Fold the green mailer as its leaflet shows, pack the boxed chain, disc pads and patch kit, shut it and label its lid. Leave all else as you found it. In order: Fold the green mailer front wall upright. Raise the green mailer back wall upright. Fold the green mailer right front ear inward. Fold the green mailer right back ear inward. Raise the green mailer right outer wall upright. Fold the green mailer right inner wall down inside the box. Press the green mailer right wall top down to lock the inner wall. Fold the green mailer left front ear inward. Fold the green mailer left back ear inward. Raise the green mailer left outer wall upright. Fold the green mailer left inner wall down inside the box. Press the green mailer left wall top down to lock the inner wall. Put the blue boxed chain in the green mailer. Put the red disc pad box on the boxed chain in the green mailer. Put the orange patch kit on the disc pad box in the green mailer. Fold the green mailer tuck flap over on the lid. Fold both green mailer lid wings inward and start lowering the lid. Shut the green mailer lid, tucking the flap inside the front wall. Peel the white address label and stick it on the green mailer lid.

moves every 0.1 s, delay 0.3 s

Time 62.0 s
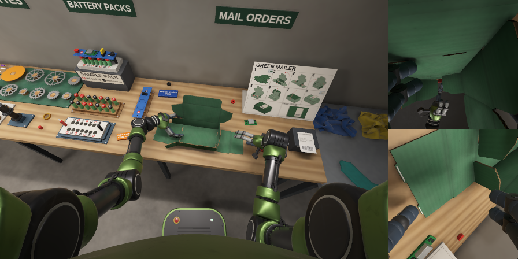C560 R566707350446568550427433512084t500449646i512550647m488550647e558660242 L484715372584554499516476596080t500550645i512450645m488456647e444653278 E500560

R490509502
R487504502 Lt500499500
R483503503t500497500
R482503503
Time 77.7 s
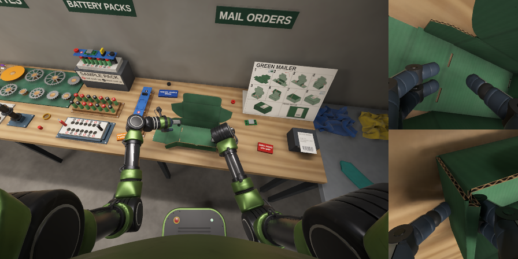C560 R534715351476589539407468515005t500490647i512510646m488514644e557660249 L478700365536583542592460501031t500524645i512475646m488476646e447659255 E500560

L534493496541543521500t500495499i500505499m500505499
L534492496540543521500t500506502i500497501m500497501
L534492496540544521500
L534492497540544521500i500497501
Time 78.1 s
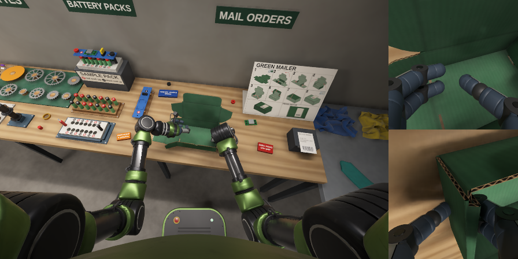C560 R534715351476589539407468516005t500490647i512510646m488514644e557660249 L491698364544567560581500441018t500517644i512482645m488482645e449659254 E500560

L534493498539544521500m500498501
L536493499538545521500
L539494499538545521500
L542494499538546521500
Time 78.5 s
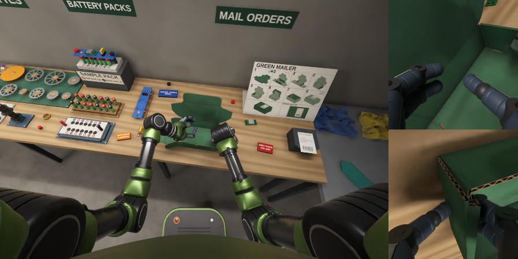C560 R534715351476589539407468516005t500490647i512510646m488514644e557660249 L503695363562550561535552422024t500521645i512480646m488480646e450659257 E500560

L546495498538547522500
L550496497537548523500
L551496497535546522500
L548496496531542520500
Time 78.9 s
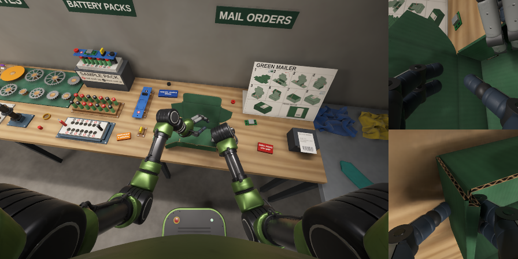C560 R534715351476589539407468516005t500490647i512510646m488514644e557660249 L518693363579544542478585453025t500521645i512480646m488479647e454658263 E500560

L536498496524532515500
L523503497516521510500
Ri500484493m500485493 L510514498
L501522499502502501500
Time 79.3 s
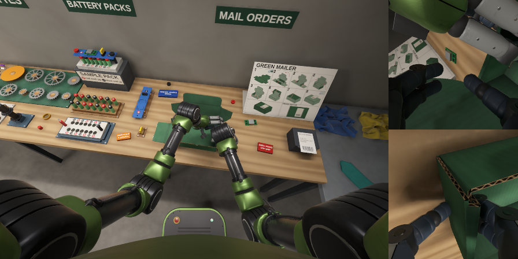C560 R534715350476589539407468515005t500490647i512510646m488514644e557660249 L535692361583554516444582512025t500521645i512480646m488479647e461655271 E500560

L496525499
L494523499
L494521500
L495524499t500507503
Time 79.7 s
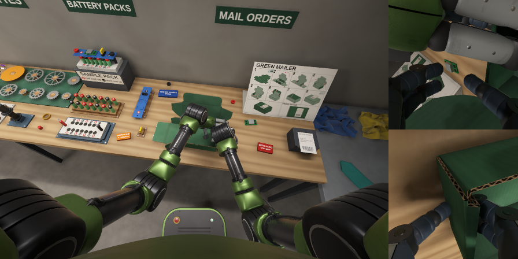C560 R534715350476589539407468515005t500490647i512510646m488514644e557660249 L539697361581558511442577527025t500521645i512480646m488479647e465653273 E500560

L496521498t500514505
Lt500521507
Lt500527509
Lt500532510
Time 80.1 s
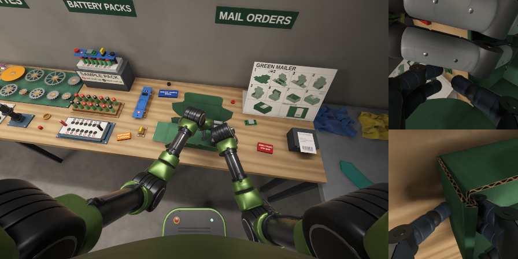C560 R534715351476589539407468516005t500490647i512510646m488513644e557660250 L538702362581557512442577528008t500505639i512480646m488479647e464654274 E500560

Lt500536510
L500511495t500540510
L504504495t500543509
L507495494t500545508
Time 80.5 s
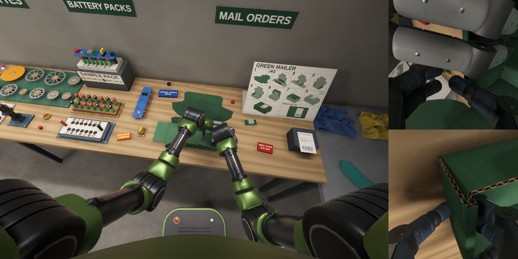C560 R534715351476589539407468516005t500490647i512510647m488514644e557660250 L537702363581557513442577528007t500504639i512480646m488479647e464654274 E500560

L510486495t500544506
L509480497t500538503
L502480499498500499500
L489483500498500498500t500518500
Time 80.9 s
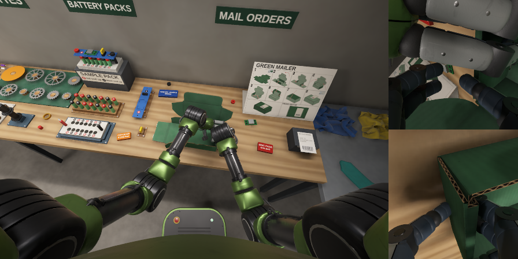C560 R534715351476589539406468516005t500490647i512511647m488514644e557660250 L539699362581558512441576527024t500520646i512480646m488479647e464654274 E500560

L468487499495499495500t500506500
R500501498500499500500 L448490494493499493500t500497500
R501500500500497500500 L435491481493500493500t500488500
R503499504500494500500 L432492466495503496500t500478498
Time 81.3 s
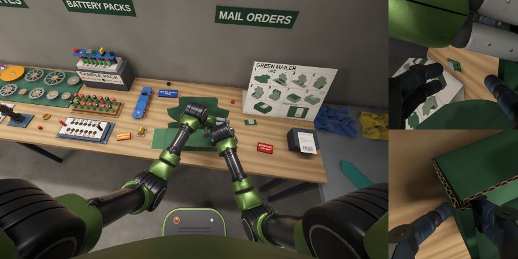C560 R534715350476589539407468515005t500491646i512510647m488516645e556660249 L538692360581557511442578526052t500548648i512480646m488479647e464653273 E500560

R504499510500489501500 L439497451499505503500t500479498
R504499513500486501500 L447503442503506509500t500485498
R503499510500488501500i500483492 L453512439506505512500
R501499505 L453520440507504514500
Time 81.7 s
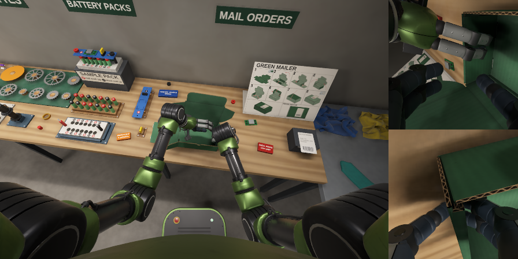C560 R535715351474589537406468510004t500490647i512510646m488513644e557660249 L517689352585552506447583520036t500533647i512480646m488479647e456657265 E500560

R500500501 L453528443506504515500
L453533447504504515500
L461531457502504514500
L471525467500503511500
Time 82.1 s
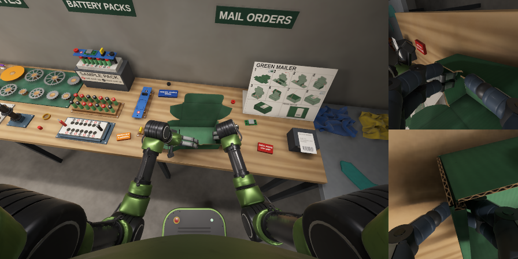C560 R535715355469589534406467499004t500490647i512510646m488513644e556660252 L499695331576564506437572529026t500522646i512480646m488479647e449660243 E500560

L484515481500502507500
hold
hold
hold
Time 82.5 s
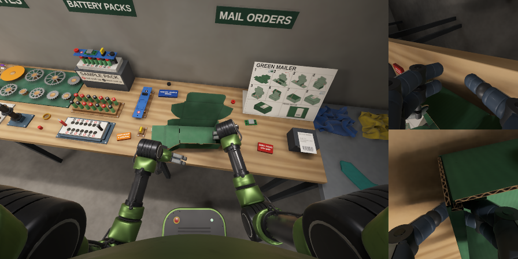C560 R535715355469589534405467499004t500490647i512510646m488513644e557660252 L486705317566575504428561533026t500522646i512480646m488479647e445659225 E500560

hold
hold
L500499498
L501499497
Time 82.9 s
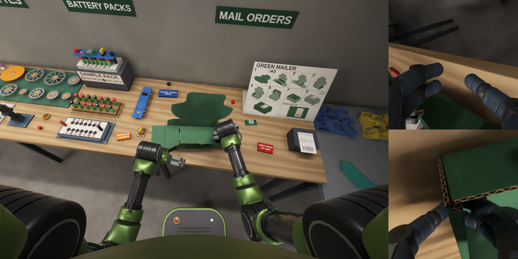C560 R535715355469589534405467499004t500490647i512510646m488513644e557660252 L484706316564576504427560533026t500522646i512480646m488479647e445658223 E500560

hold
hold
hold
Rt500511495i500487494m500490495 Lt500503500i500496501m500496500
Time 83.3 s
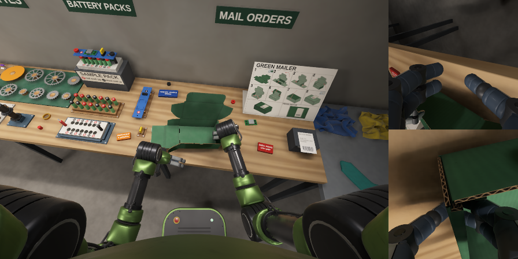C560 R535715355469589534405467499004t500490647i512510646m488513644e557660252 L485706315564576504427560533026t500522646i512480646m488479647e445658223 E500560

Rt500504499i500496499m500496499 Lt500512500i500487501m500488500
Rt500499500i500501500m500501500 Lt500520499i500480500m500480500
Rt500498500i500502500m500502500 Lt500525500i500475500m500475500
Rt500497500i500503500m500503500 Lt500519499i500480499m500480499
R500499501499500499500t500496499i500504499m500503499 L500500500m500488499
R496499505497500492500t500484498i500512499m500514501 L500500506500501500500
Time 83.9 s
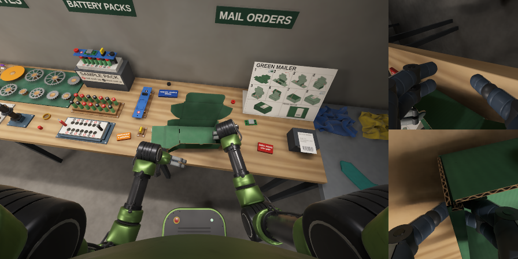C560 R535715355469589534406467499006t500489647i512511647m488514644e557660252 L485706315564576504427560533047t500533646i512469647m488469647e445658223 E500560

R492500511495501485500t500478498i500519500m500523502 L500500512500502501500t500501500i500498500m500498500
R488499516494502478500t500475499i500524500m500528502 L500500518500503501500
R487499517494502477500t500476499i500526500m500529501 L499500519500503500500
R489503512495502482500t500482500i500520500 L500500519500503500500
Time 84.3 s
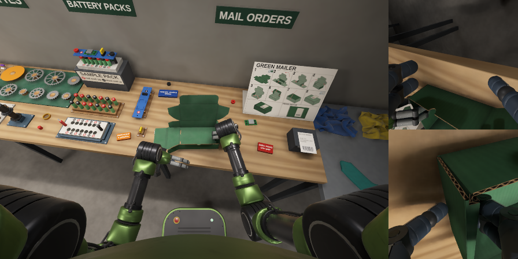C560 R535715356471590532405470499019t500482646i512516646m488520644e556660254 L485706316564576504427560534084t500551645i512450646m488450646e445658224 E500560

R494510506497501490500m500510500 L500500517500503500500
R498516500i500506500m500501500 L501499511
R501518498500500500500m500496500
R501514498 L501499500
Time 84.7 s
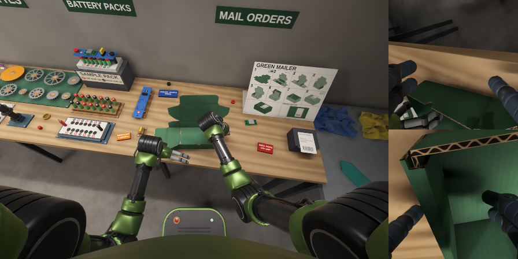C560 R532716361496596526400495503078t500453645i512545647m488553647e549657267 L485706322564577501428560536085t500551645i512449646m488449646e447659230 E500560

hold
R501512498i500502502m500498500
hold
Ri500502503
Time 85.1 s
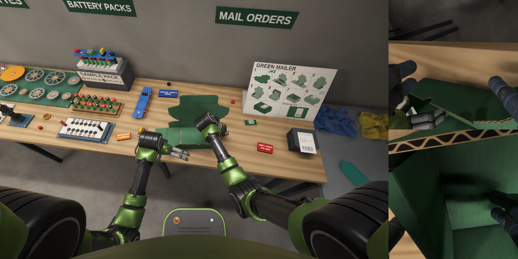C560 R531719363497597526400496503085t500449646i512549645m488552647e548656270 L485706326564577500429560537085t500551645i512449646m488449646e447660235 E500560

Ri500503503
R501512497500500497500
L500500501
Ri500504503
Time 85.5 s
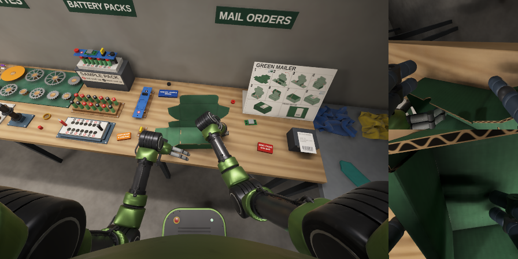C560 R531719363496597526400495503084t500448645i512549645m488551647e548656270 L485706326564577500429560537085t500551645i512449646m488449646e447660235 E500560

L500500502
hold
Ri500505503 L500500501
hold
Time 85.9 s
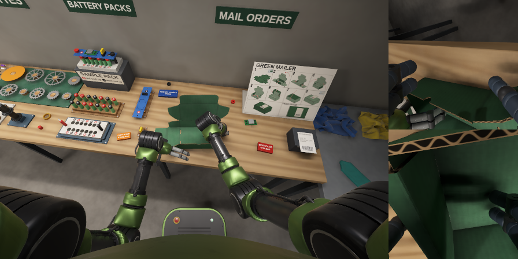C560 R531719363496596526400495503084t500449646i512549646m488551647e548656270 L485706326564577500429559537085t500551645i512449646m488449646e447660235 E500560

hold
L492501512500498500500
Ri500506502 L485502524500496500500
L482503533500495500500
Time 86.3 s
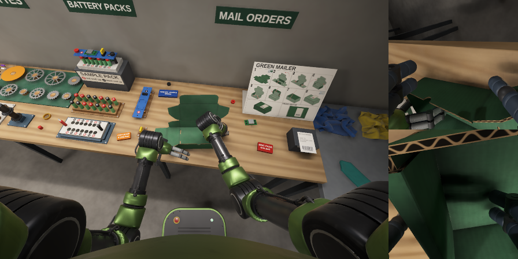C560 R531719363495596526400494503084t500449646i512549647m488551647e548656270 L485706327564577500429559537085t500551645i512449646m488449646e447660236 E500560

L485503536500496500500
Rt500499500 L497500540
Ri500506501 L512497542
Ri500507501 L530496536t500501500
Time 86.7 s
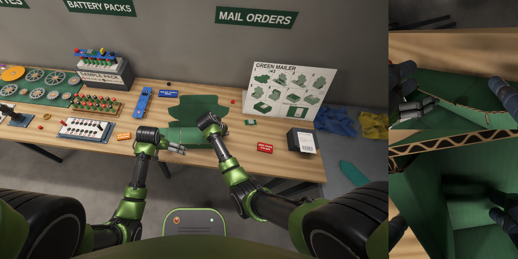C560 R531719363495596526400494503084t500449646i512550647m488551647e548656270 L480707335564577503427560534085t500551645i512449646m488449646e448660241 E500560

L543497525
L546499507
L541501491
Ri500507501 L532502482t500499500
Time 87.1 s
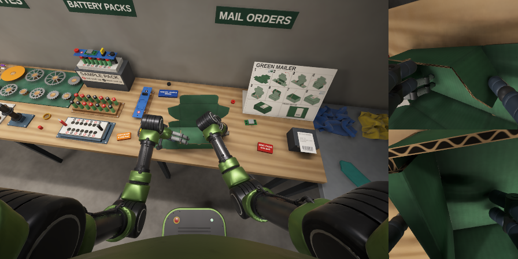C560 R531719363495596526400494503085t500448646i512550647m488551647e549656269 L485706348564577503427560533086t500552645i512449646m488449646e450660254 E500560

Ri500507501 L522502482
L506500496
L488500510t500498500
Ri500508502 L471499515499499499500
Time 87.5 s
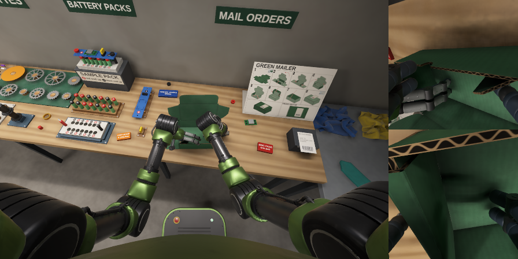C560 R531719363495597526400494503085t500448646i512550646m488551647e548656269 L499707345564577504427559533086t500553645i512449646m488449646e452659256 E500560

L459500511
L455499508501502500500
L456499510505507501500
Ri500508501 L454497522512517503500t500501500
